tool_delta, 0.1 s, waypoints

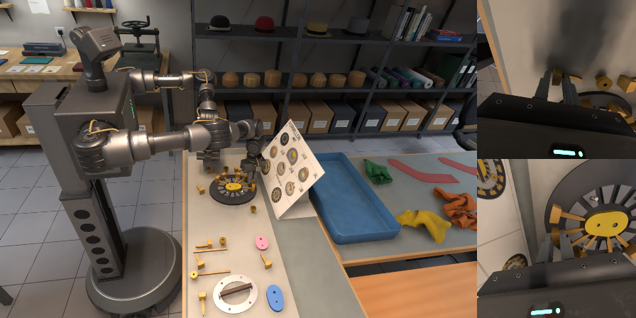R 121 851 944, 0 100 0, -92 0 -39, 14. L -92 864 1025, 0 100 0, 100 0 1, 24. Base. Camera 904, 4 61 79, 100 -7 0

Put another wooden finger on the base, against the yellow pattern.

R500501500499500500510 L500500501500500501485 B500500500
